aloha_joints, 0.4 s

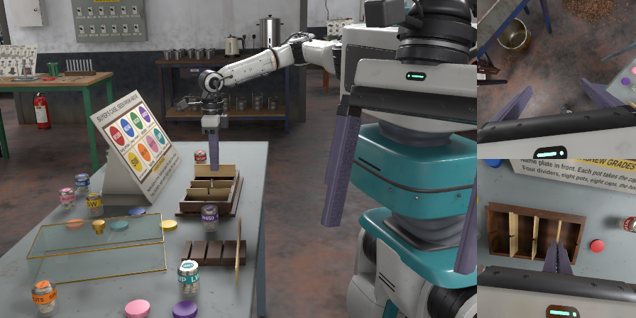R joints 79 94 -93 100 -92 76 27, 338 -542 76, 0 0 -100, -35 -94 0, 3. L joints 114 86 -81 122 -87 110 -115, 366 424 321, 26 15 -95, 50 -87 0, 128. Torso joints 404. Base. Camera 615 782 539, -24 -92 -31, -96 27 -3
[1.993, 1.493, -1.418, 2.136, -1.515, 1.917, -2.013, 1.00, 1.380, 1.647, -1.629, 1.750, -1.605, 1.321, 0.468, 0.02, 0.404, 0.000, 0.000, 0.000]

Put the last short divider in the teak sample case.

[1.993, 1.493, -1.418, 2.135, -1.515, 1.917, -2.013, 1.00, 1.375, 1.641, -1.632, 1.749, -1.608, 1.313, 0.474, 0.00, 0.404, 0.000, 0.000, 0.000]
